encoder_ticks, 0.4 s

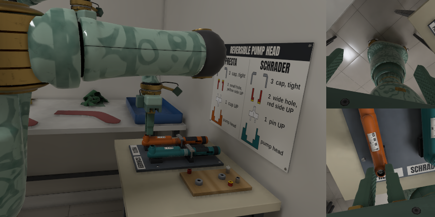R joints 103 24 -99 92 -118 98 -107, 518 -87 77, 0 1 -100, -56 -83 0, 16. L joints 137 40 -98 105 163 -122 107, 439 174 320, 0 0 -100, 0 -100 0, 110. Torso joints 263. Base. Camera -16 -592 330, 74 63 -24, 66 -75 6
3218,2319,920,3098,706,3158,826,16,3611,2503,935,3239,3902,663,3266,110,263,0,0,2048

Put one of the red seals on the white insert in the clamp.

3247,2405,912,3143,720,3167,779,19,3611,2502,935,3239,3902,663,3266,110,263,0,0,2048
